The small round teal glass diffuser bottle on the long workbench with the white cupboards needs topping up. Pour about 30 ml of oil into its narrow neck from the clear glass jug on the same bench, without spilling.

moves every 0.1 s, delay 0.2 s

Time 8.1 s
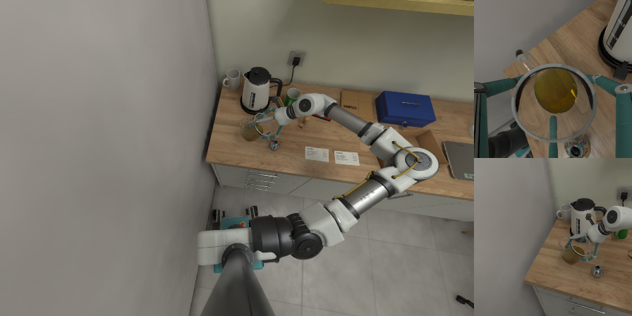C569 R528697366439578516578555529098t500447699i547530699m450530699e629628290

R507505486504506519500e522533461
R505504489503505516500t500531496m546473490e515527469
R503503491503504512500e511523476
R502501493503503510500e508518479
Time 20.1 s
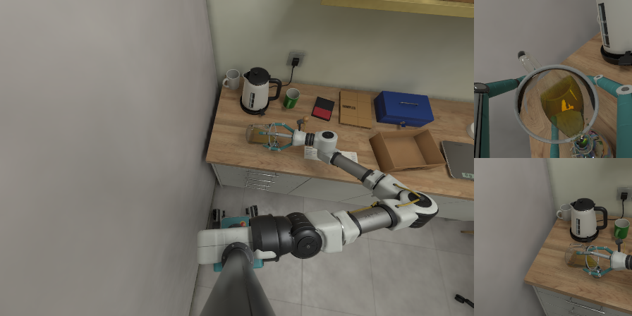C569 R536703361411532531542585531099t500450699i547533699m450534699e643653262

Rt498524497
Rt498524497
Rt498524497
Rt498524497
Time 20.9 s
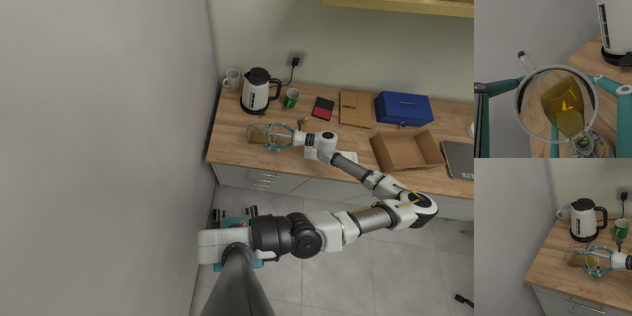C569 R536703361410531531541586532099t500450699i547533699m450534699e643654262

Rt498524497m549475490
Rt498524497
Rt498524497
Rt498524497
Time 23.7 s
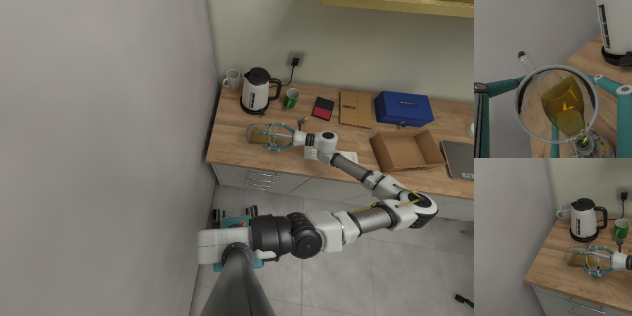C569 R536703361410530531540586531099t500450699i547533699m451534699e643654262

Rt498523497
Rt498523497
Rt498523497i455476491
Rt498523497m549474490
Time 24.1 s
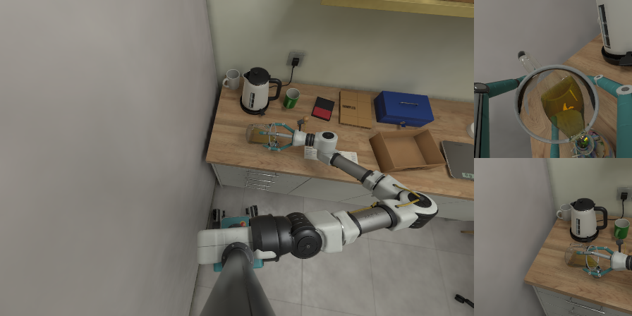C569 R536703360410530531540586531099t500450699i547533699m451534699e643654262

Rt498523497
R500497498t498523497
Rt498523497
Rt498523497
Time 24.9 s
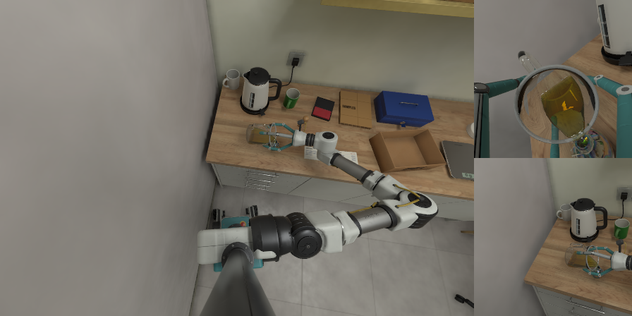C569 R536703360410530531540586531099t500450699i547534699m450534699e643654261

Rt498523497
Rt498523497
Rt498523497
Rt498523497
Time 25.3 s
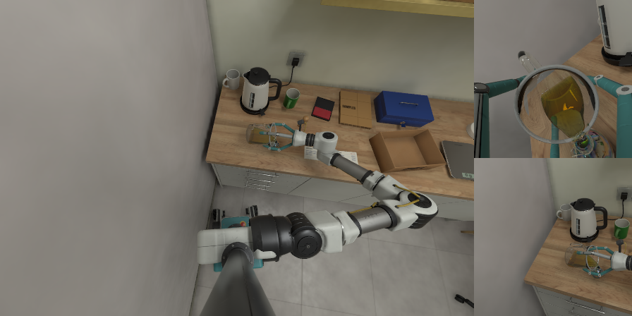C569 R536703360410530531540586532099t500450699i547534699m450534699e643654261

Rt498523497
Rt498523497
Rt498523497
Rt498523497
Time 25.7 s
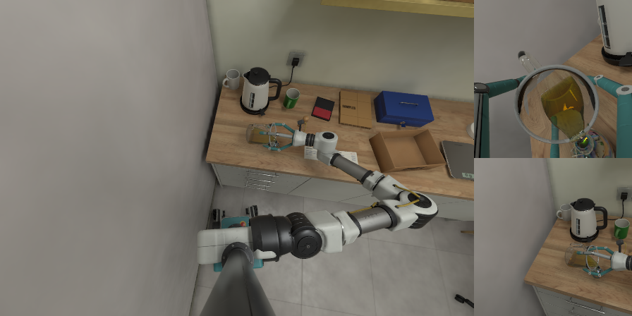C569 R536703360410530531540586532099t500450699i547534699m450534699e643654261

Rt498523497
Rt498523497
Rt498523497
Rt498523497
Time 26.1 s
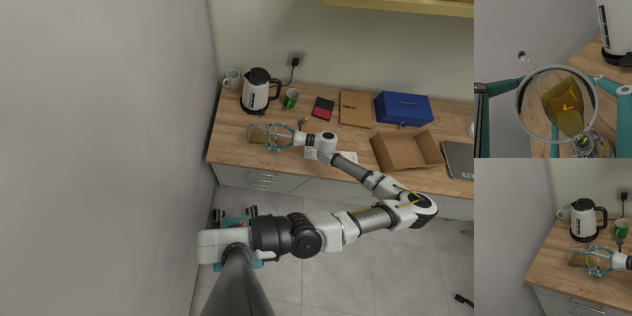C569 R536703360410530531540586532099t500450699i547534699m450534699e643654261

Rt498523497
Rt498523497i455477491
Rt498523497e501497501
Rt498523497
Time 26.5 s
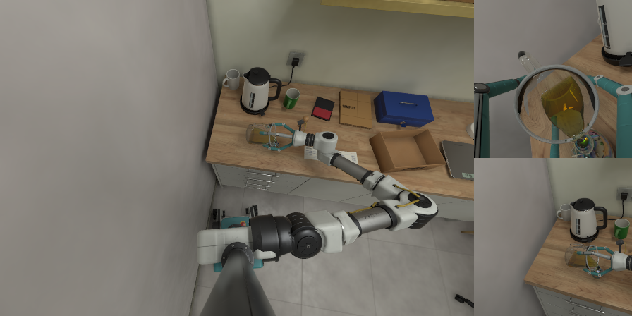C569 R536703360410530531540586532099t500450699i547534699m450534699e643654261

Rt498523497i456476491
Rt498523497m549475490
Rt498523497
Rt498523497
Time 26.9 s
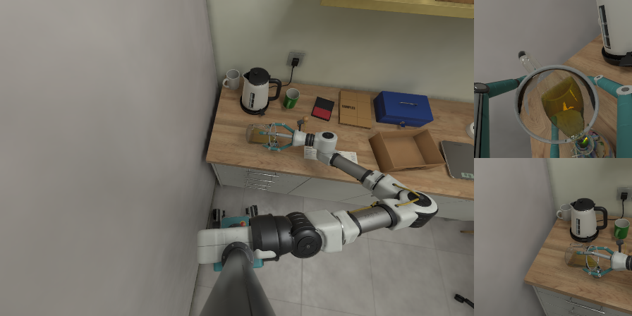C569 R535703357409530530539586532099t500450699i547534699m450534699e643653260

Rt498523497
Rt498523497
Rt498523497
Rt498523497
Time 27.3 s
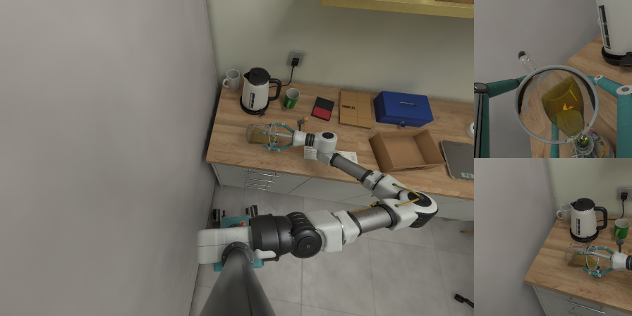C569 R535703357409530530539586532099t500450699i547534699m450534699e643653260

Rt498523497
Rt498523497
Rt498523497
Rt498523497
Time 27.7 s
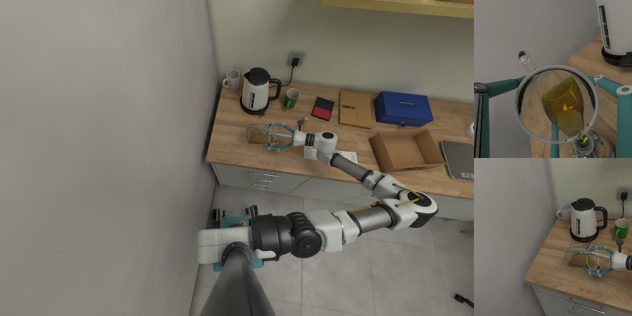C569 R535703357409530530539586532099t500450699i547534699m450534699e643653260

R500497498501500502500t498523497
Rt498523497m550475490
Rt498523497
Rt498523497
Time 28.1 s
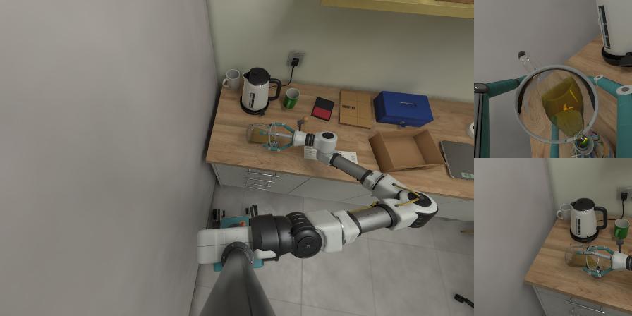C569 R535703357409529530539586533099t500450699i547534699m450534699e643653260

Rt498523497
Rt498523497
Rt498523497
Rt498523497
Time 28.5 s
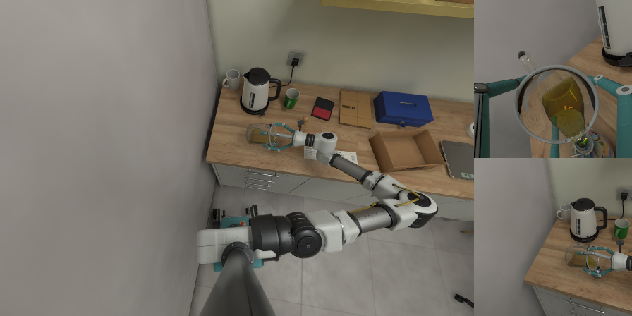C569 R535703357409529530538586533099t500450699i547534699m450534699e643653260

Rt498523497
R499496498500500500500t498523497
R498497499500500499500t498523497
R498497499500500498500t498523497
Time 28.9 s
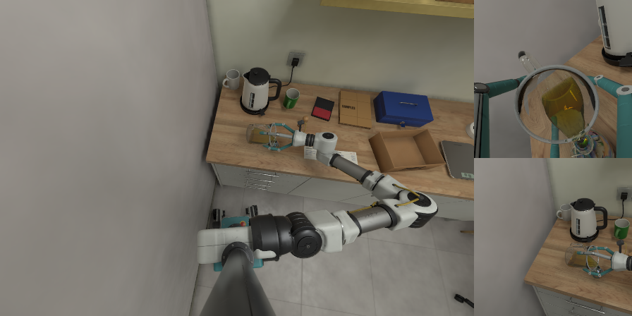C569 R535703357409529530538586533099t500450699i547534699m450534699e643653260

R498498499499500498500t498523497
R498498498499500497500t498523497
R498498498t498523497
R498498498500500498500t498523497
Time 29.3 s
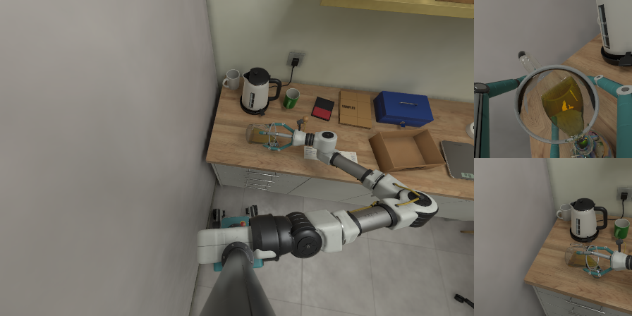C569 R535703358410532530541586532099t500450699i547534699m450534699e643652261

Rt498523497
Rt498523497
R499497498500500500500t498523497m550476490
Rt498523497
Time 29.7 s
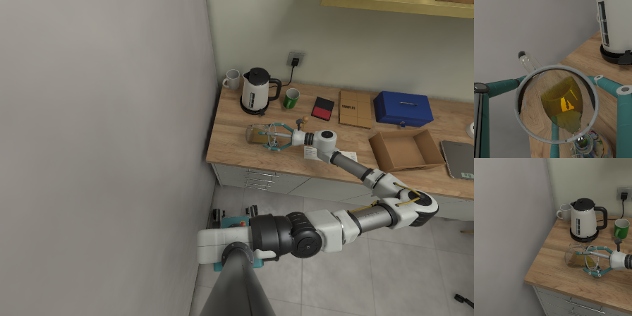C569 R535704358411534530543585531099t500450699i547534699m450534699e643652261

Rt498522497
Rt498522497
Rt498522497
Rt498522497
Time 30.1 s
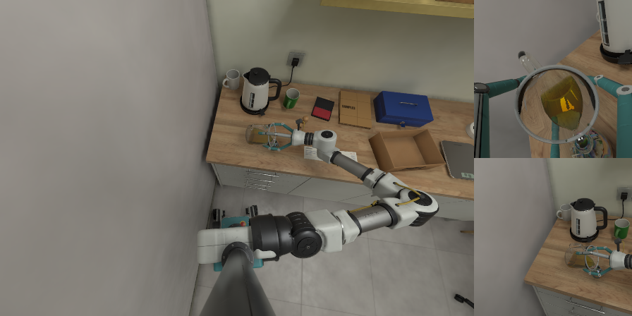C569 R535704358411535530544585531099t500450699i547534699m451535699e643652261

Rt498522497m549475490
Rt498522497
Rt498522497
Rt498522497
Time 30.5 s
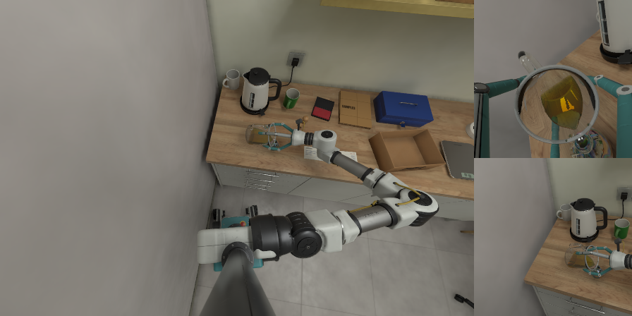C569 R535704358411535530543585531099t500450699i547534699m451534699e643652261

Rt498522497
R499496498t498522497
R499495499500499499500t498522497
R498492500500499497500t498522497
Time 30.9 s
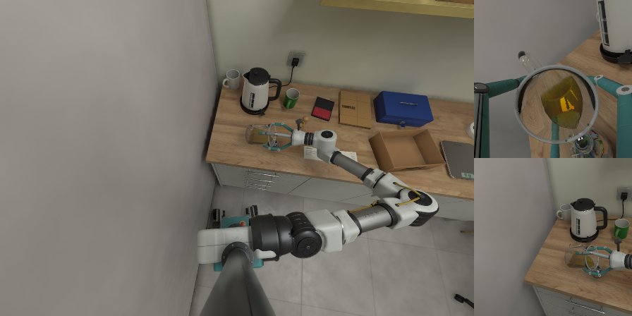C569 R535704358411535530543585531099t500450699i547534699m451534699e643652261

R496489502499498494500t498522497
R494486503498497491500t498522497
R492482506497496487500t498522497e491466522
R490480509496495484500t498522497i455476491
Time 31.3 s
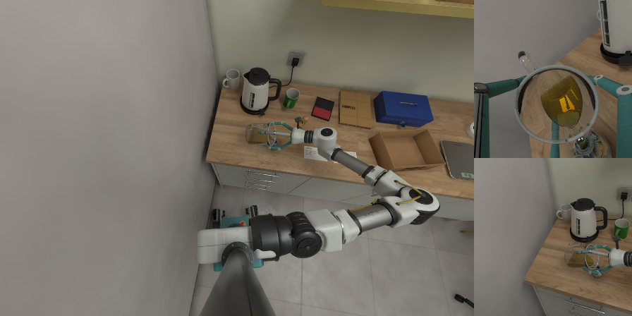C569 R534702358412539528547583531099t500450699i547534699m451534699e643650262

R489478511496494481500t498522497
R488479512497494479500t498522497
R487481512497494479500t498522497
R485483512497494478500t498522497
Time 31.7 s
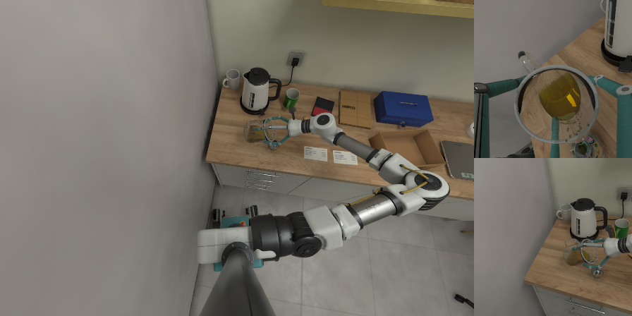C569 R531698361420557520560574530099t500450699i547534699m451534699e638636272

R484485512497494478500t498522497
R484487513498494478500t498522497
R484489512499494479500t498523497
R483491511499494479500t498523497
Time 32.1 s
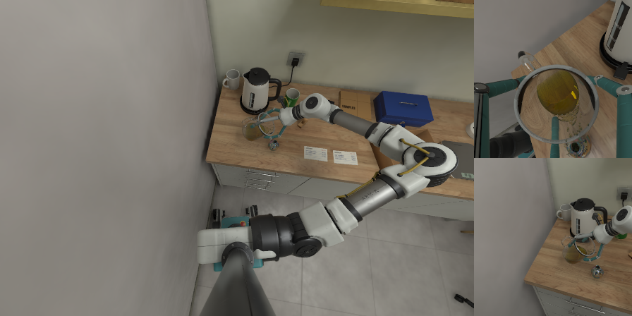C569 R528695365436576512575558533099t500450699i547534699m451534699e625613284

R483494511499494479500t498523497e446468529
R483497511499494478500t498523497e447477529
R483500511500494478500t498523497e453489530
R483503510500493478500t498523497i455477491e465506534
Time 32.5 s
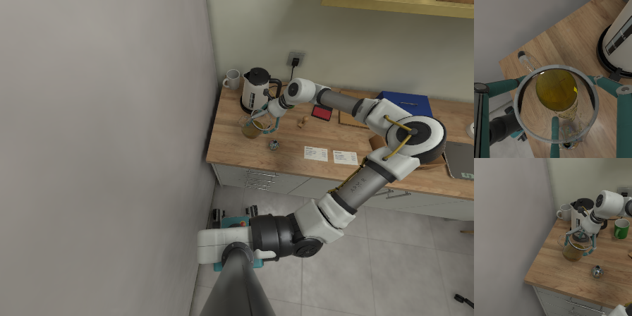C569 R524695368456590507584538538099t500450699i547533699m451534699e607597294

R483508509501492479500t498523497e477526540
R485513510501492481500t498523497e487543543
R488518511502493485500t498523497e492548539
R491521510502494490500t498523497m550475489e495543531
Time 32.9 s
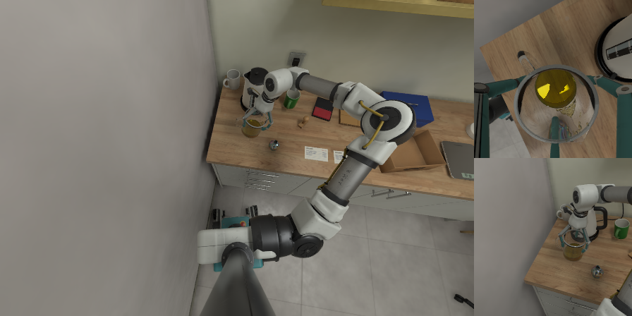C569 R517699374480598503588516545099t500450699i547533699m451534699e591597307

R493519506t498523497m551474489e498535522
R495516502501497498500t498523497i455478491e501526514
R497512499t498523497
R498508498t498524497m550475489
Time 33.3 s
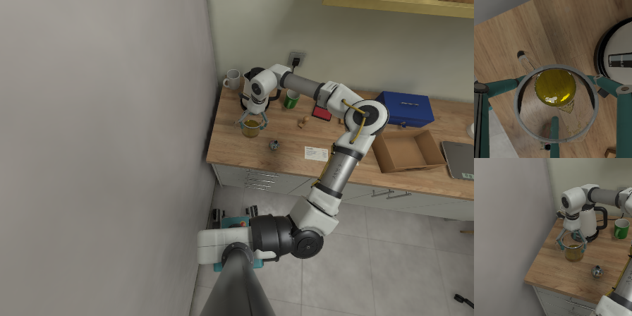C569 R515707377491600504586506551099t500449699i548532699m451533699e588611317

R499503498t498524497m549475489
Rt498523497
Rt498523497
Rt498524497i454479490
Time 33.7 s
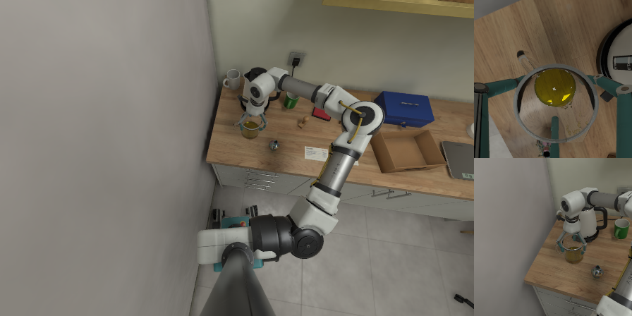C569 R515710377492600504585505552099t500449699i548532699m451533699e588615319

Rt498524497
Rt498524497
R499496499t498524498
Rt498524498i454480491
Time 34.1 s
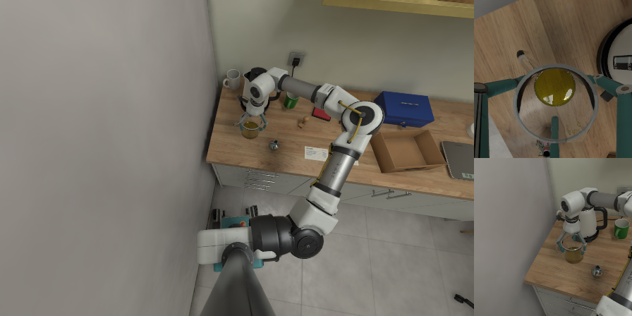C569 R515710377492600504585505552099t500449699i548532699m451533699e588615320

Rt498524497
Rt498524497i455480491
Rt498524497
R499496498t498524497
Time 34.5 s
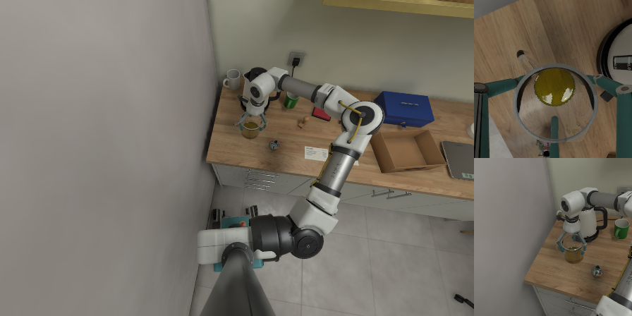C569 R515710377492600504585505552099t500448699i547532699m451533699e588615320

Rt498524497
Rt498524497m550475489
R499499499500500500500t499517499i467486496m536482495
Rt500505500i490496500m511495500
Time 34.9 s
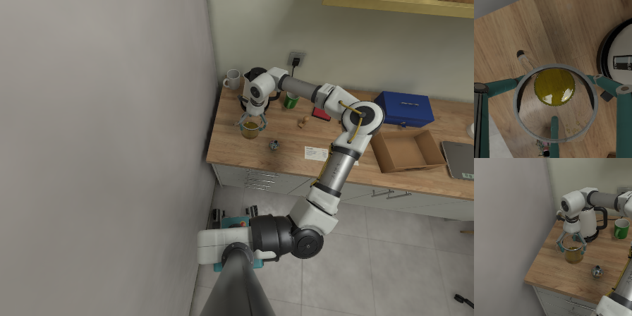C569 R515710377492600504585505552099t500448699i547532699m451532699e588615320

Rt500499500i501500500m499500500
Rt500499500i501501500m499501500
Rt500498500i501501500m499501500
Rt500498500i501501500m499501500
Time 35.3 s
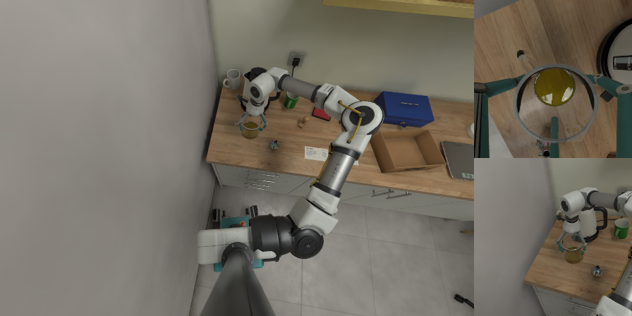C569 R515710377492600504585505552103t500447699i549533699m449533699e588615320

Rt500492500i505502500m495502500
Rt500487500i510503500m490503500
Ri508501500m492501500
Rt500495500i503499500m497499500
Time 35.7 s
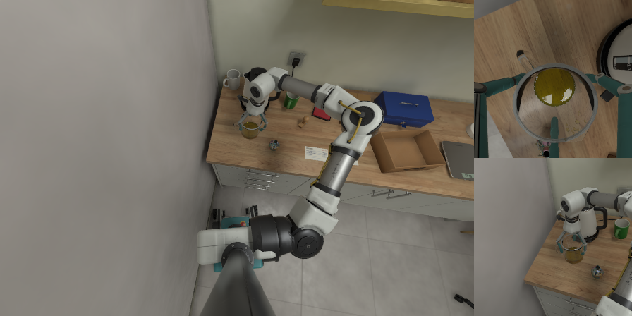C569 R515710377492600504585505552113t500440700i553534700m445535699e588615320

R499498498t500497500i502500500m500499500
R499494498i501500500
R499488498t500497500i503501500m498501500
R499476499t500494500i505503500m495502500
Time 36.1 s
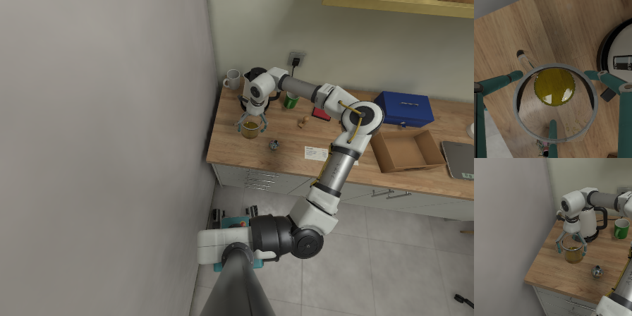C569 R515710377492600504585505552125t500431700i559535700m440535699e588615320

R499464499t500497500i503501500m497501500
R498452499t500494500i506503500m494503500
R498445498t500497500i503502500m497502500e500484491
R499442498t500493500i506504500m494504500e500486492
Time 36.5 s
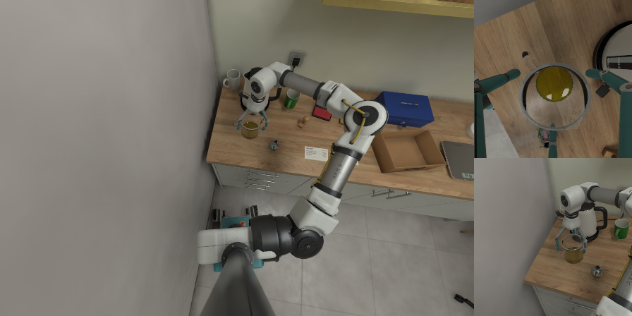C569 R515702377492600504585505552134t500426700i564537700m436537699e588612318

R499442499e500490494
R499445499e499493496
R499452499e499497498
R499463499e499500500
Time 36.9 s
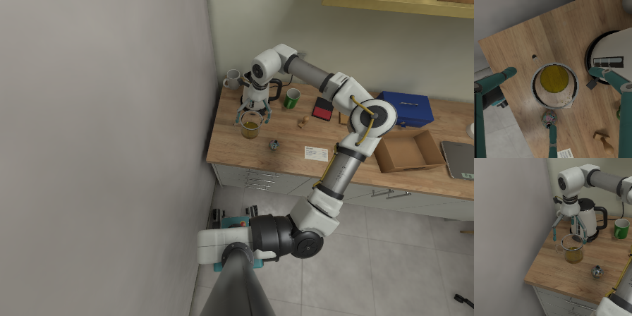C569 R515684378492600504585505552149t500419700i570541700m430541700e588607316

R499474499e500502501
R499485499
R499493498
hold
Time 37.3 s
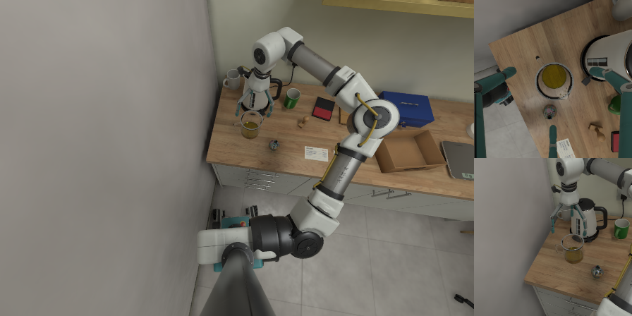C569 R515672378492600504585505552150t500419700i570541700m429541700e588605315

hold
hold
hold
hold
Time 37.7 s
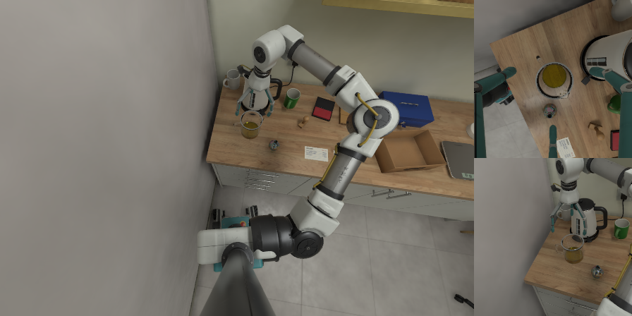C569 R515671377492600504585505552150t500419700i570541700m429541700e587605315

R499499500
hold
hold
hold
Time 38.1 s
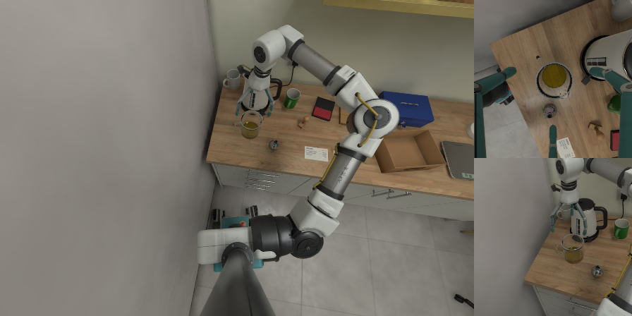C569 R515671378492600504585505552150t500419700i570541700m429541700e587605315

hold
hold
hold
hold
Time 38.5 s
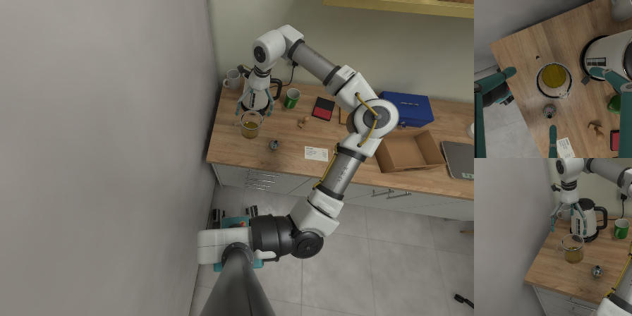C569 R515671378492600504585505552150t500419700i570541700m429541700e587606315

hold
hold
hold
hold
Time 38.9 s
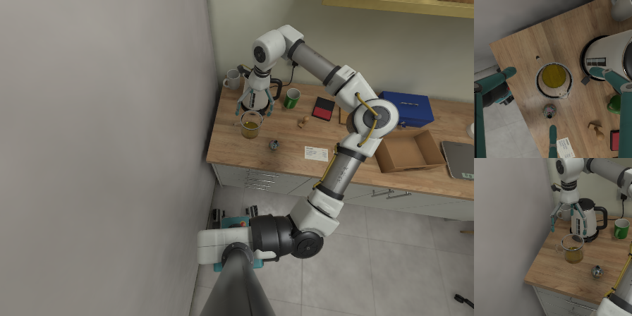C569 R515671378492600504585505552150t500419700i570541700m429541700e587606315

hold
hold
hold
hold
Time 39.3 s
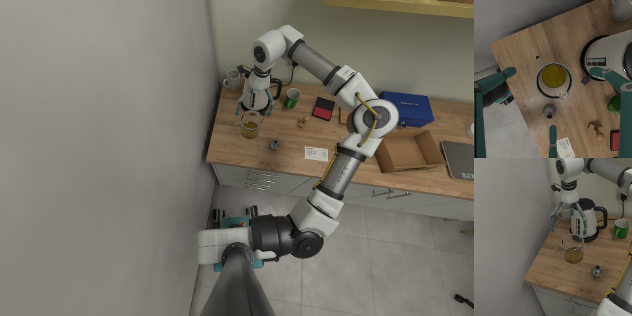C569 R515671378492600504585505552150t500419700i570541700m429541700e587606315

hold
hold
hold
hold
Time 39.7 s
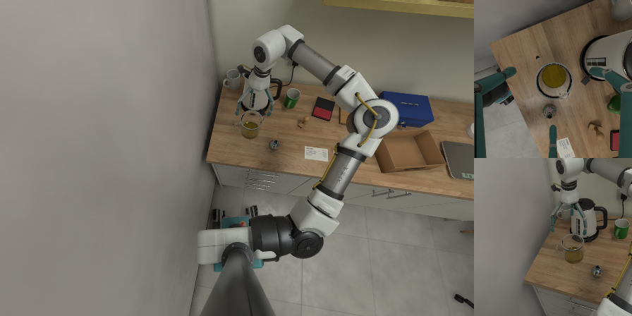C569 R515671378492600504585505552150t500419700i570541700m429541700e587606315

done
